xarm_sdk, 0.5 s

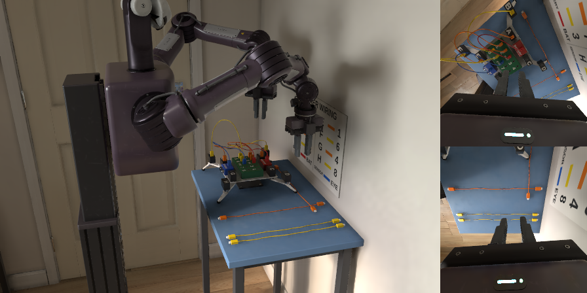R 549 -7 236, -1 0 -100, 100 8 -1, 25. L 500 281 275, -2 -1 -100, 77 -64 -1, 19. Base. Camera -1 -1181 789, 21 90 -38, 97 -23 -2
right.set_servo_cartesian([548.5, -7.4, 235.7, -179.6, 0.0, 94.6])
right.set_gripper_position(192)
left.set_servo_cartesian([499.8, 281.0, 274.5, -179.7, 1.4, 50.2])
left.set_gripper_position(146)
base.move(0.0, 0.0, 0.0)

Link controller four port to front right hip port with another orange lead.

right.set_servo_cartesian([606.2, -72.8, 196.3, -180.0, 9.9, 96.1])
left.set_servo_cartesian([528.6, 260.4, 270.8, -180.1, -6.1, 30.6])
